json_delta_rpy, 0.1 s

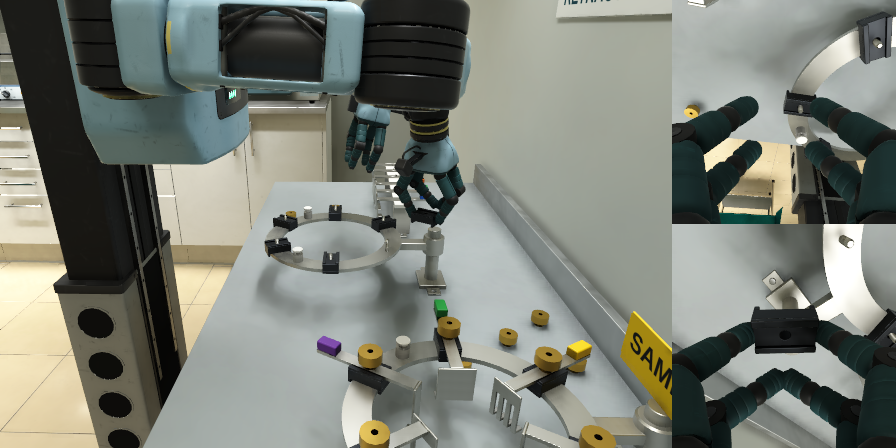R 434 36 161, 12 14 -98, -79 61 -1, 34, tips 18 -24 130, 19 26 131, -19 5 125, -19 -6 125. L 313 210 199, -24 -4 -97, 16 -99 1, 34, tips 18 25 131, 19 -25 131, -19 -25 131, -19 24 131. Base. Camera 289 -721 452, -2 92 -39, 100 2 0

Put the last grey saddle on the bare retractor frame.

{"right": {"position": {"x": -12.4, "y": 0.6, "z": -3.4}, "rotation": {"roll": 0.0, "pitch": -0.1, "yaw": 0.9}, "grip": 0.17}, "left": {"grip": 0.30}}
